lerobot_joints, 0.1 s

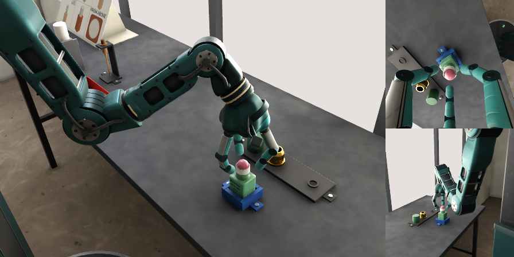R joints 15 14 108 -17 -85 -157, 476 -141 113, 0 0 -100, -74 67 0, 52, tips 0 -35 152, 29 17 152, -30 17 152. Torso joints 684. Base. Camera 206 -698 667, 23 77 -60, 94 -33 -6
{"j1.pos": 15.3, "j2.pos": 13.8, "j3.pos": 108.0, "j4.pos": -17.0, "j5.pos": -85.4, "j6.pos": -157.5, "grip.pos": 35, "thumb_x.pos": 0.0, "thumb_y.pos": -35.1, "thumb_z.pos": 152.0, "index_x.pos": 29.4, "index_y.pos": 17.0, "index_z.pos": 152.4, "middle_x.pos": -29.5, "middle_y.pos": 17.0, "middle_z.pos": 152.3, "t1.pos": 684.0, "forward.pos": 0.0, "left.pos": 0.0, "turn_left.pos": 0.0}

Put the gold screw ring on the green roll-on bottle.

{"j1.pos": 14.3, "j2.pos": 16.3, "j3.pos": 109.1, "j4.pos": -17.5, "j5.pos": -88.9, "j6.pos": -157.7, "grip.pos": 38, "thumb_x.pos": 0.0, "thumb_y.pos": -36.3, "thumb_z.pos": 151.9, "index_x.pos": 32.1, "index_y.pos": 18.5, "index_z.pos": 152.5, "middle_x.pos": -32.2, "middle_y.pos": 18.6, "middle_z.pos": 152.4, "t1.pos": 684.0, "forward.pos": 0.0, "left.pos": 0.0, "turn_left.pos": 0.0}
